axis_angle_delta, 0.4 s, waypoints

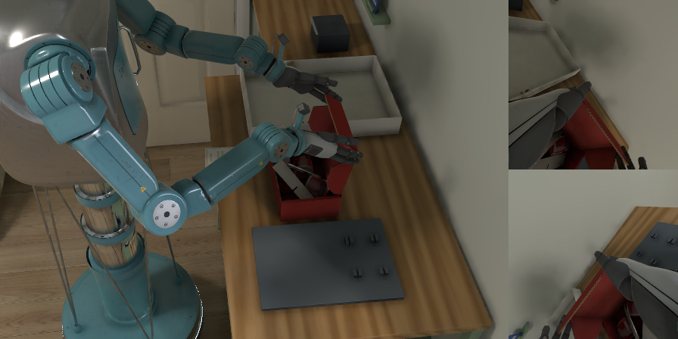R 583 -50 1062, 44 88 -16, 67 -44 -59, 29, tips 56 104 75, 27 143 97, 5 152 102. L 583 26 1061, 47 -87 -17, -65 -47 60, 29, tips 55 -104 74, 27 -143 97, 4 -153 102. Base. Camera 259 -1086 2049, 9 68 -73, 99 -12 1

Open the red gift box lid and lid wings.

right position: 0.4 0.5 0.1; rotation: 0.82 0.05 0.57 1.5; gripper: 1.4; thumb: 0.0 0.0 0.0; index: 0.0 -0.1 0.1; middle: -0.2 -1.2 1.2
left position: 0.4 -0.4 0.1; rotation: -0.85 0.03 -0.53 1.3; gripper: 2.5; thumb: 0.0 0.0 0.1; index: 0.0 0.0 0.0; middle: 0.0 0.7 0.7
base: 0.0 0.0 0.0
